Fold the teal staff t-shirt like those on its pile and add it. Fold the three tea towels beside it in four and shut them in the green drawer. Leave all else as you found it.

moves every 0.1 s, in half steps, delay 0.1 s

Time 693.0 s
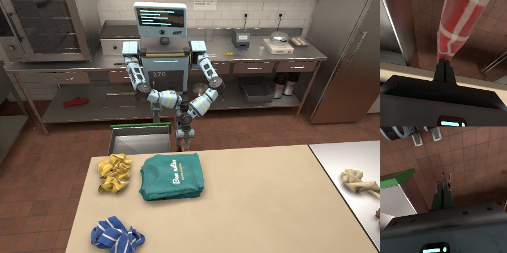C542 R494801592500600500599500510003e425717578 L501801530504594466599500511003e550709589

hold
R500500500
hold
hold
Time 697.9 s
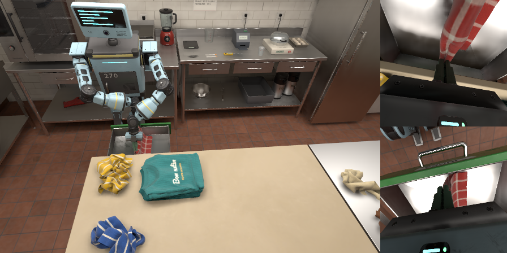C542 R407801582500600500599500511003e337717568 L413801521504594466599500511003e462709580

R470516497 L470516497
R463520495 L464518494
R462522494 L463522495
R463524495 L462524497
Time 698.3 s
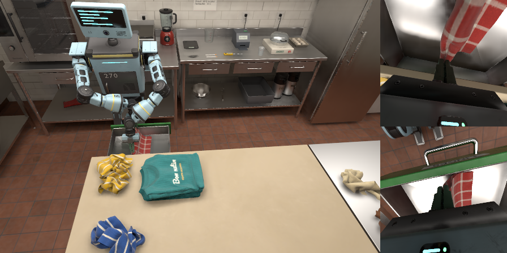C542 R400805581500600500599500511003e333718567 L406805520504594467599500511003e457712579

R464524494 L463524495
R464526494 L463524495499500501500
R463526495e477504495 L463524495
R466526495 L465526497
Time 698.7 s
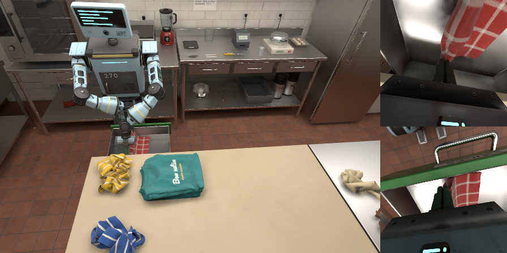C542 R391811580500600500599500511003e326721566 L398811519504594466599500511003e448717578

R466526495 L466528495
R466530495 L466530495
R467530497 L466528495
R470532497 L467530497
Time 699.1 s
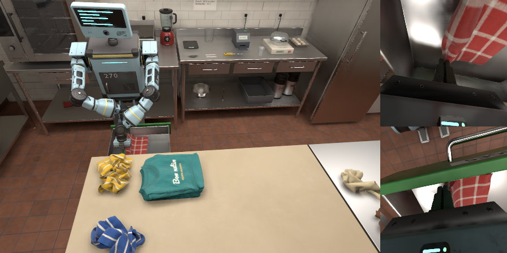C542 R384817579500600500599500511003e320723565 L391817518504594466599500511003e439722578

R473532496 L472532498
R473534496 L474534498
R480528498 L480528498
R487520499 L487520499
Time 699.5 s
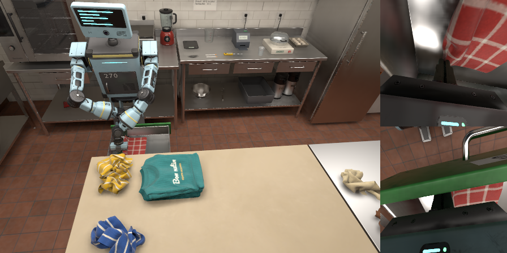C542 R378824579500600500599500511003e316727566 L385824518504594466599500511003e429728581

R493510499 L494510497
hold
hold
hold
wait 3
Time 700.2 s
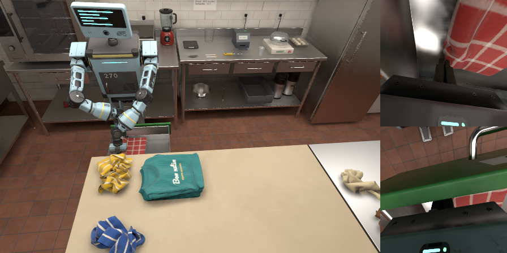C542 R377826579500600500599500511003e315728567 L383826518504594466599500511003e426731582

L500502497
hold
hold
L500500500
R500500500500500500510 L500500500500500500510
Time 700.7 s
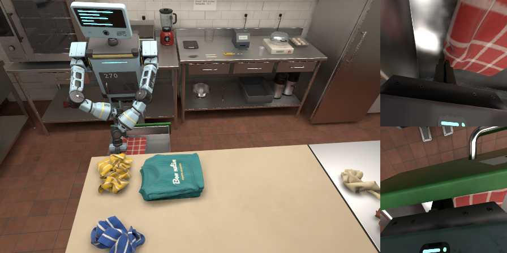C542 R377826579500600500599500511003e315728567 L383826517504594466599500511003e425731582

R500500500500500500504 L499498499500500500504
R497500500500500500508e503492497 L496498499500500500503
R493498499e500490497 L494496500
R493496499500500500514e494494497 L492496500500502500510
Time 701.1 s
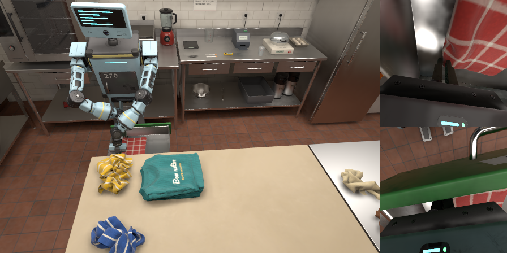C542 R376826579500600500599500511010e315727566 L383826517504594466599500511010e425731582

R490496499 L489496500
R490496499500500500507 L490498502500500500507
R491496497 L490496499
R493496499500500500503 L492496500500500500503
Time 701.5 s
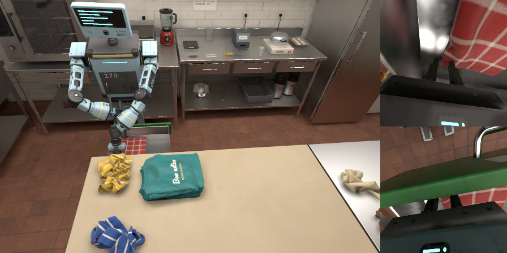C542 R374825578500600500599500511025e313726566 L381825517504594466599500511025e423731582

R493496499 L494496500
R493496499 L496496499
R490494499 L489494500
R484488499500500500505 L484486499500500500504
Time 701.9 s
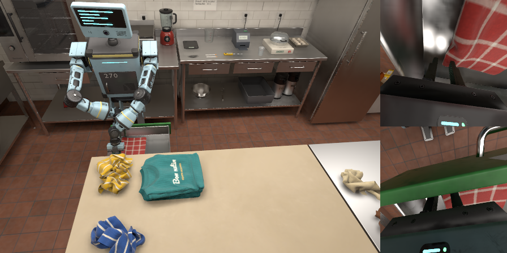C542 R372824578500600500599500511028e311726565 L379824517504594466599500511028e422730582

R487474499 L487472499
R493460499 L493460499503500500503
R497454500 L499454499
R500454500500500503504e497468489 L501454501503500500500
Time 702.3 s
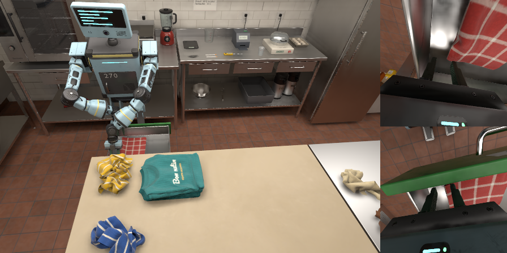C542 R370817578500600500599500511033e308722564 L377817517504594467599500511035e423727580

R503454500e500466489 L501454501
R504454501500500500500e497468492 L504452498503500500504
R501454501e494470492 L504454501
R503454500500500500503 L504454501503500500500
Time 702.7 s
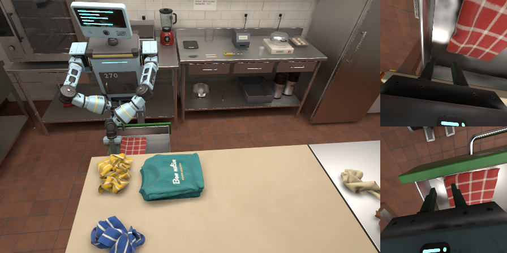C542 R371807578500600500599500511037e307715562 L377806517504595468599500510039e428719577

R506454503 L507454501504500501500
R510454501 L510452498504500501500
R513456501 L514458502506500500500
R517458502 L518458504506500500500
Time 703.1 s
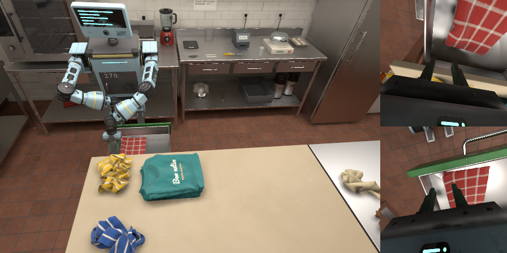C542 R373796578500600500599500511040e306709560 L379796517503596471599500510039e433713575

R523460502e520474497 L523458502506500500500
R524462504 L523462502506500500500
R521470504 L520470502504500501500
R514480502 L516480501
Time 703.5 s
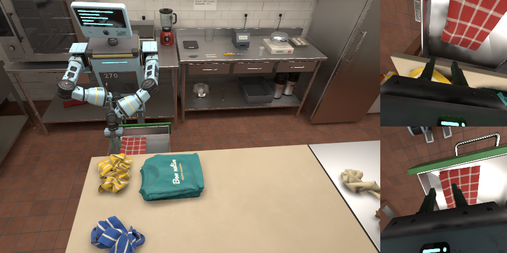C542 R377788579500600500599500511040e309704559 L384787518503597475599500510039e439707574

R507490501 L508490500
hold
hold
hold
R490494499 L504496504501492501500
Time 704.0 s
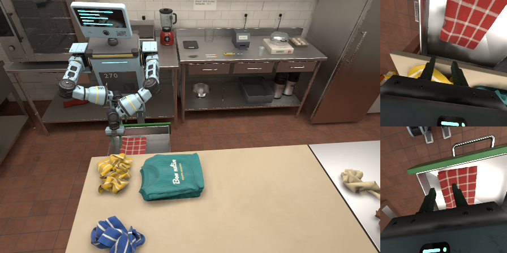C542 R379786579500600500599500511040e311702559 L385786518503597475599500510039e442705574

R477488501 L510490507503484503500
R466484504 L516484510504476504500
R456480503 L519482512504468507503
R453480503 L522480512504466507500
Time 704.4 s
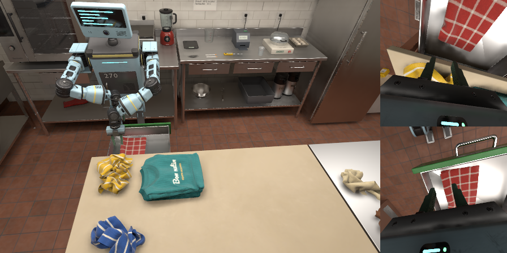C542 R374783580500600500599500511040e306701559 L387784519503597478598502522039e444704574

R455480504e458476501 L521480509504466507500
R456482503 L521482509506466508500
R456482503 L520484511506466508500
R453484503501498501500 L519486509504466507500
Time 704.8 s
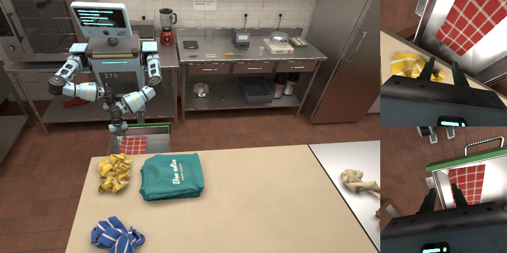C542 R364779580500600500599500511040e296696559 L392779522503598482588506547042e450702575

R453486503 L517488508504466507500
R456486503 L519492507504466507500
R459488502499500501497 L517492505506466506500
R459490502 L517494505504464504500
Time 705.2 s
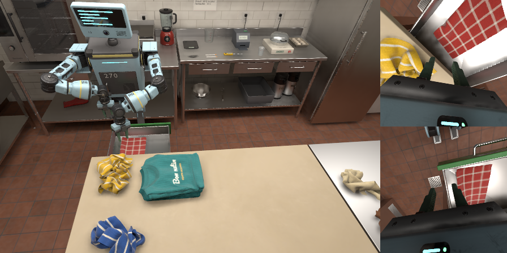C542 R354775581500600500599500512040e286693561 L396777523502599486572508568042e454701576

R459490502e459484514 L517494505506464503500
R459490502e458484515 L517494502506466503500
R459490502e457488517 L518494498506466503500
R459492502e455492518 L518498498506466503500
